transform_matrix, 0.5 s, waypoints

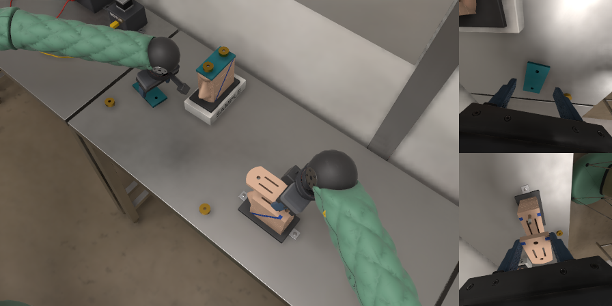R 698 -200 1042, 0 33 -95, -100 1 0, 55. L 780 315 933, 6 37 -93, -99 16 0, 75. Camera 331 -326 1879, 38 30 -87, 64 -77 2
right matrix: -0.009 -1.000 0.002 0.698 -0.945 0.009 0.327 -0.200 -0.327 0.001 -0.945 1.042; gripper: 0.055
left matrix: -0.145 -0.988 0.058 0.780 -0.916 0.156 0.369 0.315 -0.373 0.000 -0.928 0.933; gripper: 0.075

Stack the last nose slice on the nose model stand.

right matrix: 0.010 -1.000 0.000 0.703 -0.949 -0.009 0.315 -0.221 -0.315 -0.003 -0.949 1.032; gripper: 0.045
